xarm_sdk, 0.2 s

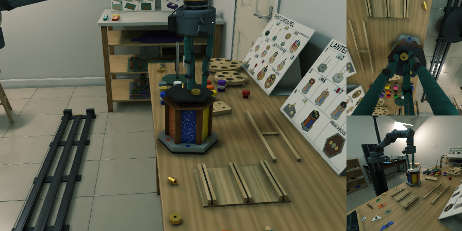R 718 133 1029, 3 1 -100, -71 -70 -2, 33. Base. Camera 569 -766 1360, 9 90 -43, 100 -10 0
arm.set_servo_cartesian([718.5, 133.1, 1028.8, -178.6, -0.9, -45.5])
arm.set_gripper_position(219)
base.move(0.0, 0.0, 0.0)

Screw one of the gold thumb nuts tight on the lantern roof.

arm.set_servo_cartesian([719.5, 133.0, 1018.8, -178.9, -0.5, -45.5])
base.move(0.0, 0.1, 0.0)
